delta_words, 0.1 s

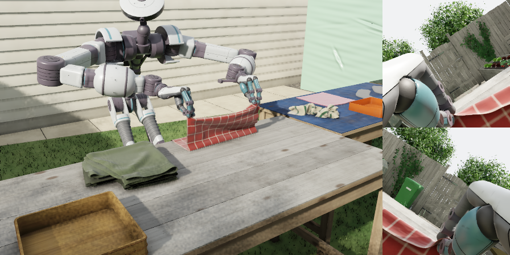R -9 419 1376, 45 75 -49, 51 -66 -54, 0, tips 21 41 152, 29 55 152, 7 52 150. L 291 415 1544, 26 75 -61, -29 66 70, 0, tips 19 -42 153, 29 -54 152, 7 -57 153. Base. Camera 1383, -1 33 94, 100 2 0

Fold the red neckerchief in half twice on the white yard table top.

R left 4 down 2 away 4 tipnear 2 tipright 1t504526490i500487493m500498499 L left 5 down 3 away 7 tipnear 2 ccw 1 tipright 1t506470488i500513494m499506497 B500500500
